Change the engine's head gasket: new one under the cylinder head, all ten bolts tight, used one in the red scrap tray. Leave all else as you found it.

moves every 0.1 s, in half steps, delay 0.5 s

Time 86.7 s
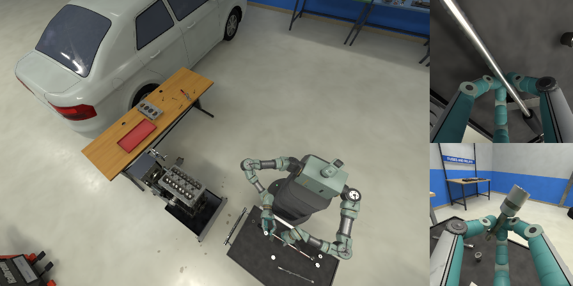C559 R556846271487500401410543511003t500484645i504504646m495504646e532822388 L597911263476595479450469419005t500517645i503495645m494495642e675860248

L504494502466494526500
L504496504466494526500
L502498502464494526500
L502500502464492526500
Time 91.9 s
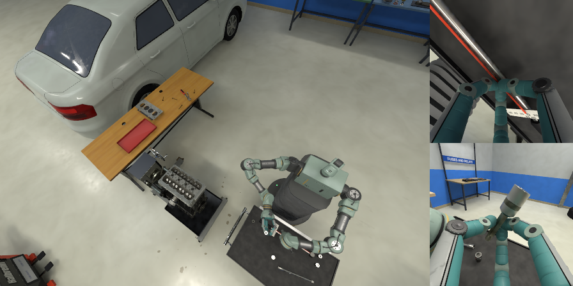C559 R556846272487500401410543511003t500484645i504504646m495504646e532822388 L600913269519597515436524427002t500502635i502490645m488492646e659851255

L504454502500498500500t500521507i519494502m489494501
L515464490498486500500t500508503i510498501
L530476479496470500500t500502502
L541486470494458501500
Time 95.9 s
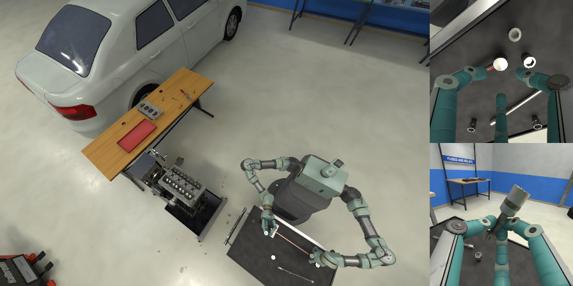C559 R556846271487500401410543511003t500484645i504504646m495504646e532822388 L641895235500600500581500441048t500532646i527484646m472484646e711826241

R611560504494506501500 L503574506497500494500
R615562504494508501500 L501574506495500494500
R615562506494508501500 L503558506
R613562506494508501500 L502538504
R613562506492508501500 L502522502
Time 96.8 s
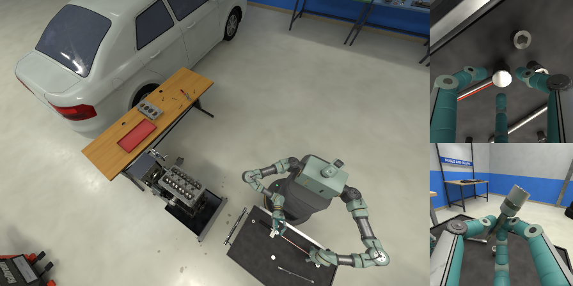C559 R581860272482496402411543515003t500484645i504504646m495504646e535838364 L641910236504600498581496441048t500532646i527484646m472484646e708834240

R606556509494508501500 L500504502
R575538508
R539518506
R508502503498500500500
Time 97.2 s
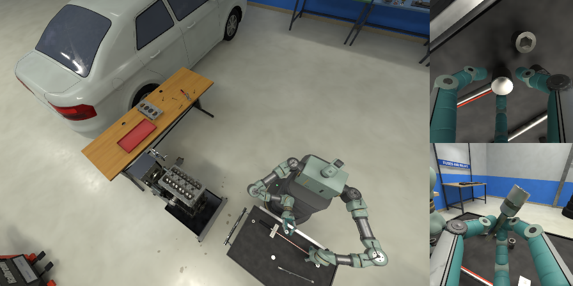C559 R597870273478493403412544517003t500484645i504504646m495504646e542857349 L642913236503600498581496441048t500532646i527484646m472484646e708836240

hold
hold
hold
hold
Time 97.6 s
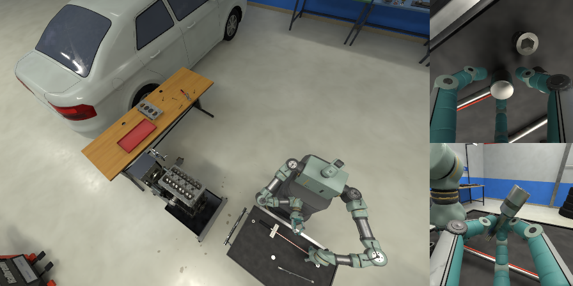C559 R614879274474490404413545519003t500484645i504504646m495504646e559880338 L642915236503600498581496441048t500532646i527484646m472484646e708837240

hold
R498496504
L498496502
hold
hold
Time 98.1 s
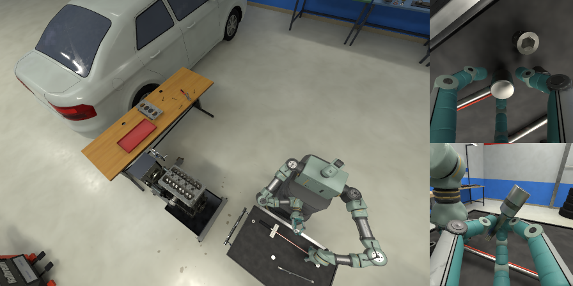C559 R614879273474489404413545519003t500484645i504504646m495504646e560881337 L642915236503600498581496441048t500532646i527484646m472484646e708837240

L500496504
hold
Lt500495500i497503500m504502500
hold
Lt500495500i496502500m504502500
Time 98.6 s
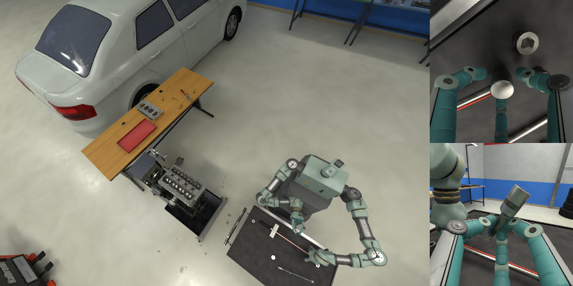C559 R614879274474489404413545519003t500484645i504504646m495504646e560881337 L642915236503600498581496441048t500532646i527484646m472484646e708837240

Lt500495500i496502500m504502500
Lt500495500i496502500m503502500
Lt500495500i496502500m503502500
Lt500501500i496502500m503503500
Li496502500m503502500
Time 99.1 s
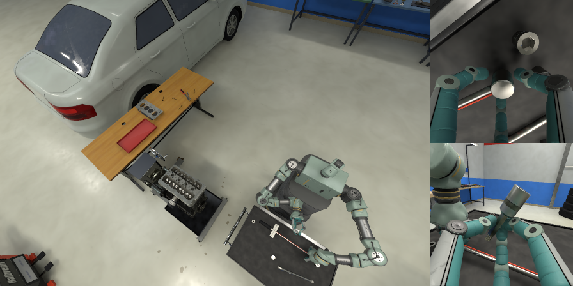C559 R614879274474489404413545519003t500484645i504504646m495504646e560881337 L642915236503600498581496441041t500528646i525486646m475485646e708837240

Li501500500m504502500
Li501500500m504502500
Lm504502500
Lm504502500
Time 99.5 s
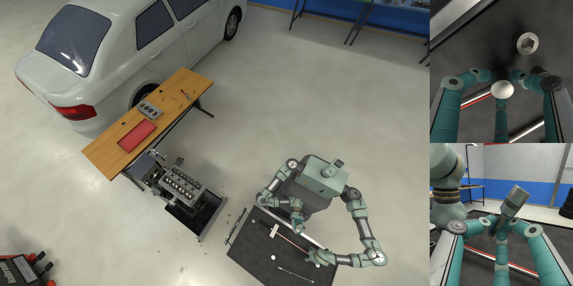C559 R614879274474489404413545519003t500484645i504504646m495504646e560881337 L642915236503600497581496441033t500524647i521488646m479488646e708837240

Lm504502500
Lt500493498i492504497m507504497
Lt500484494i481511491m517510490
Lt500481492i478513487m521512486
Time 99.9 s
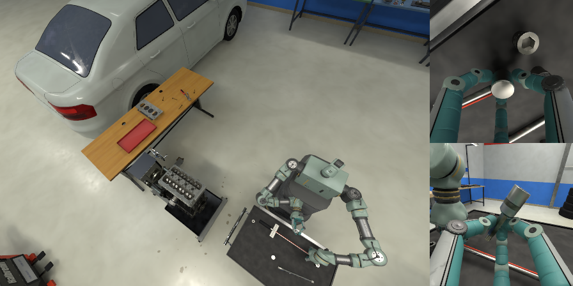C559 R614879274474489404413545519003t500484645i504504646m495504646e560881337 L642915236503600498581496441031t500527647i521488647m483490646e708837240

Lt500479490i475515484m524514483
Lt500477488i472517481m526516479
hold
Lm525516480
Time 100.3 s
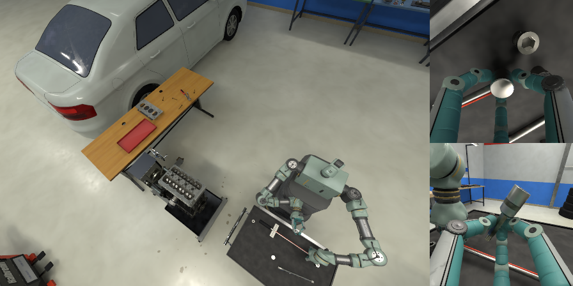C559 R614879274474489404413545519003t500484645i504504646m495504646e560881337 L642915236503600498581496441028t500526647i520488646m486491647e708837240

hold
hold
hold
hold
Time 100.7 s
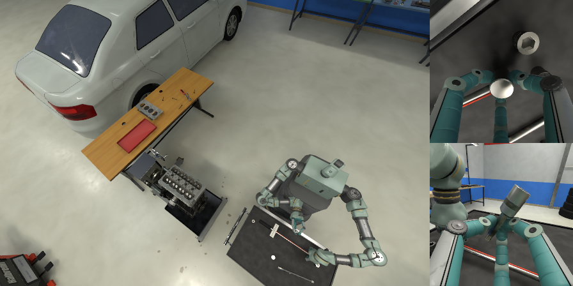C559 R614879274474489404413545519003t500484645i504504646m495504646e560881337 L642915236503600498581496441024t500523646i518489646m488491645e708837240

L498494502
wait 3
L498484504498500498500
L498470504496500496500
L497452506493500493500m524517482
L493438509491498489500
L489424511488498483500t500475486i469519476m528519477
L485408514488500479500t500471484i466521473m531520473
L480398516486500477500t500469481i463523468m534522469
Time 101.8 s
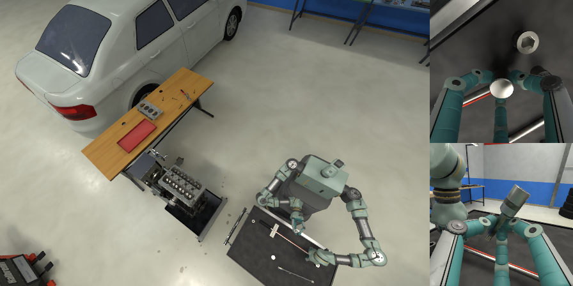C559 R614879274474489404413545519003t500484645i504504646m495504646e560881337 L641913236504600497581495441024t500523646i518489646m488491645e707836240

R504498500 L476392521484500478500
R523506486498502500500 L472392523484500478500m533522469
R547516467496504500500 L469394527483500476500
R566524455494506501500 L467400528484500478500
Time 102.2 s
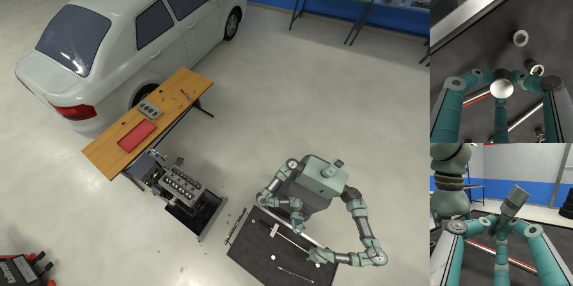C559 R614879274474489404413545519003t500484645i504504646m495504646e560881337 L641904236511599491580486442024t500523646i518489646m488491645e703829241

R573526450494506501500 L465406528484500478500
R573526450496506500500 L468422525486498481500
R573526450496506500500 L474436523490498485500
R571526450496506498500e584514459 L482456518493498491500
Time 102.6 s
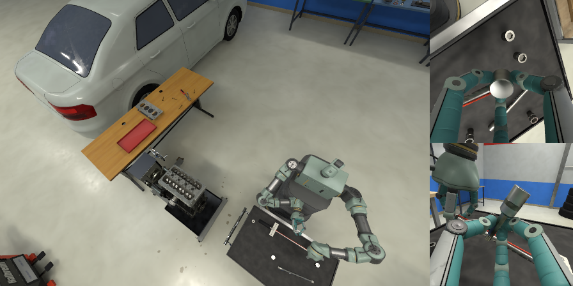C559 R617880271473489404413545519003t500484645i504504646m495504646e564883335 L636884239526595481577468444023t500523645i518489645m488491645e689810248

R571526450494506499500 L487468511495500494500
R571526450496506500500 L493482507
R567524451496504500500
R544514457
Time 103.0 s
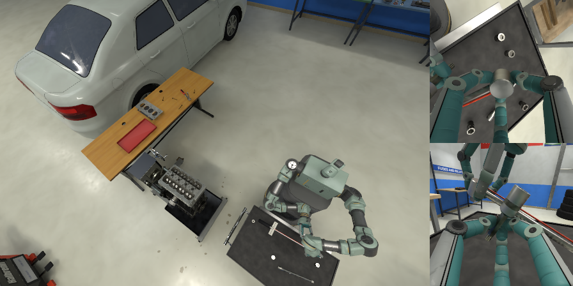C559 R629885262469486406413545521003t500484645i504504646m495504646e579889328 L631870243537589473572454448023t500523645i518489645m488491645e677798258

R514500464
R491490471500500500500
R485486473
R490488483
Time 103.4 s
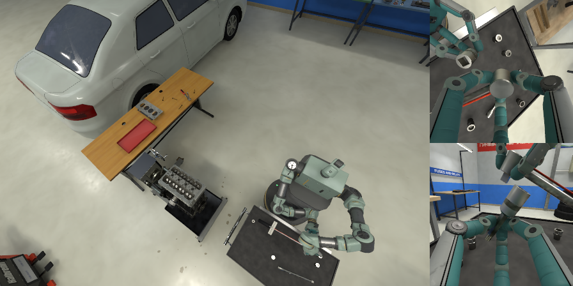C559 R640890254466483408414546523003t500484645i504504646m495504646e590891323 L630867244539587472571451449023t500522645i518489645m488491645e674796261

hold
hold
hold
hold
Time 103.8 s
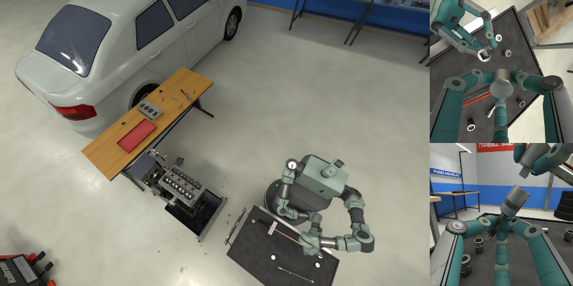C559 R643890247465482408415546523003t500484645i504504646m495504646e597890319 L630867244539587471571451449023t500522645i518488645m488491645e674795261

R498498502
hold
L500496504
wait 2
R495492494498498502500 Li463524468m532523470
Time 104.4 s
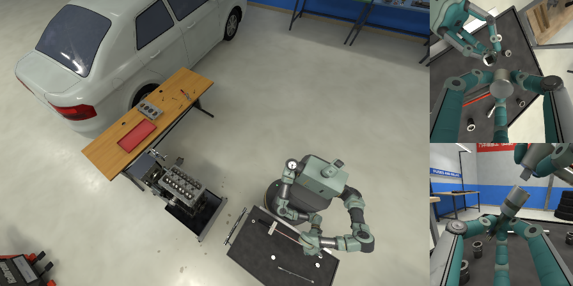C559 R642890245465482408415546523003t500484645i504504646m495504646e596888318 L630867244539587472571452449023t500522645i518488645m488491645e674795261

R491490487494494503500
R486488477492492505500
R484490478492490505500
R484488478492490505500
R486490479494490505500
R491492487
